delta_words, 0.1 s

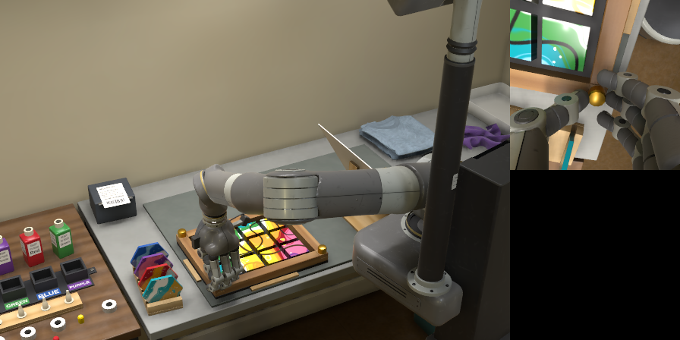R -107 1295 1583, 0 100 1, 58 1 -81, 20, tips 0 -19 175, 30 11 177, 0 24 180, -30 14 177. Base. Camera 1363, 0 52 85, 100 1 0

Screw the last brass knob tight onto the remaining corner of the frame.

R right 1 near 1 ccw 5 open 4t500497500i500503500m500502500r500503500 B500500500
